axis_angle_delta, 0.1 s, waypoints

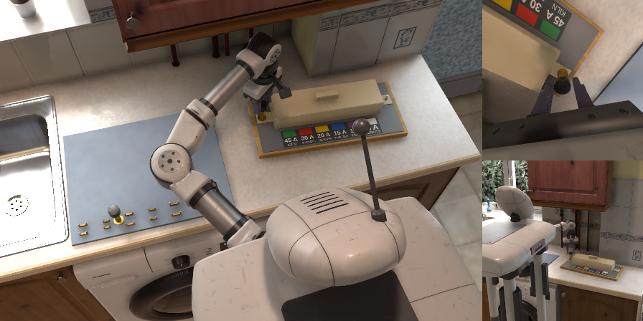R 757 -105 94, 1 0 -100, -58 82 -1, 37. Base. Camera -58 200 1252, 49 -14 -86, -30 -95 -1

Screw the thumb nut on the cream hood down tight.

position: 0.0 0.0 0.1; rotation: -0.07 -0.19 -0.98 0.8; gripper: 3.7
base: 0.0 0.0 0.0
